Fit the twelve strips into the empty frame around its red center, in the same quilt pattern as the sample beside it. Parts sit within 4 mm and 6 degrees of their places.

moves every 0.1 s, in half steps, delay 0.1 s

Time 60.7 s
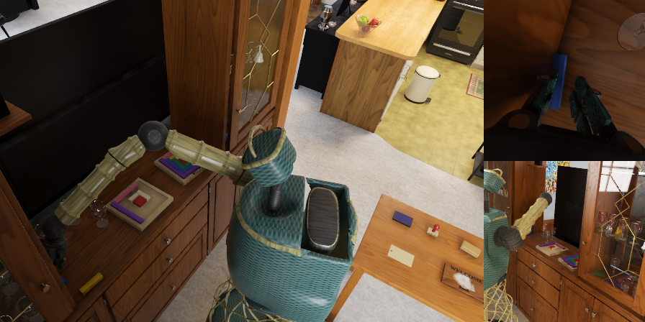C544 R341836428478596481547528584032e435726509

R497520498
R500514500
R502512501
R506508512
R513508522
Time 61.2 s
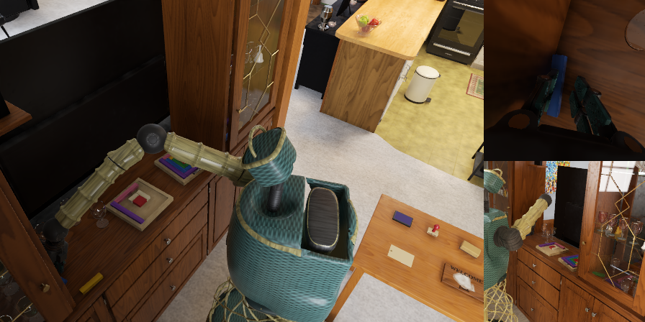C544 R340840428477595480546529584032e434729508

R518508530501500498500
R518508530
R516508529e505492526
R517508527
R517508527
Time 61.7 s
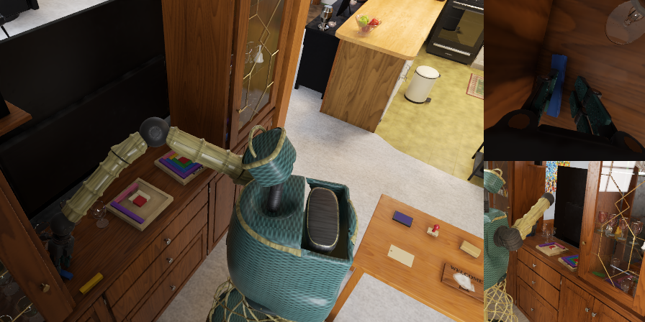C544 R345840435477595479547529583033e436726514

R515504526
R508486516
R502468504504498498510
R500464493510494493500
R499472487517490487500
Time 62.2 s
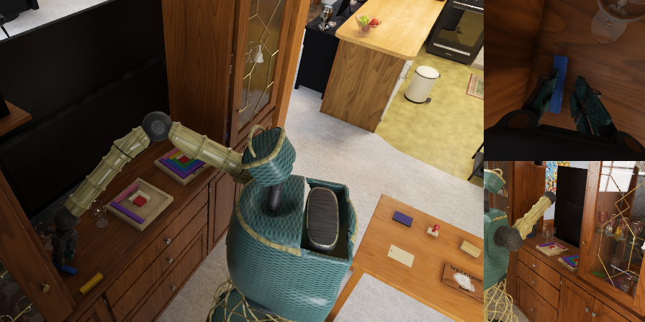C544 R347836439478596481546527585037e438722518

R497478480520486483500
R495478479520484480500e483528455
R497478480520484480500e483532453
R497480483517486483500
R499488487510490490500
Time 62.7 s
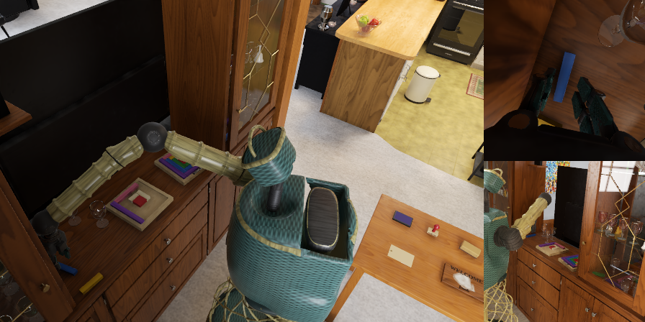C544 R346830434497600497536504593042e435726507

hold
R502500501
R500500500
R500504500
R502520501
